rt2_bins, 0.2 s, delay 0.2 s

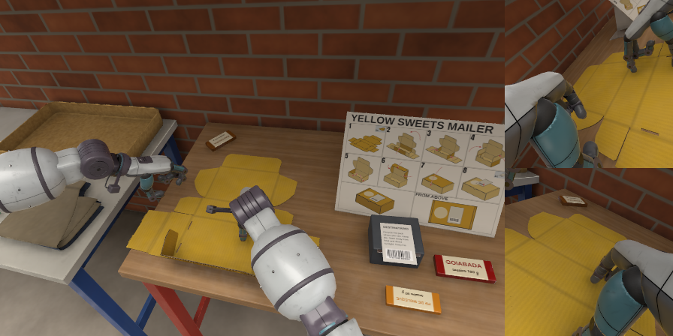R 790 -70 22, -2 20 -98, 99 11 0, 58, tips 20 4 153, 21 111 155, 9 54 91. L 809 177 94, 9 -8 -99, -76 63 -12, 26, tips 24 -26 133, 25 -91 135, 9 -55 93. Base. Camera 239 -357 835, 66 28 -69, 28 -95 -12

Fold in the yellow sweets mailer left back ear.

0 128 128 128 128 128 128 129 128 128 128 128 128 128 128 128 128 133 129 105 125 124 106 199 128 128 128 128 128 128 128 128 128 128 128 128
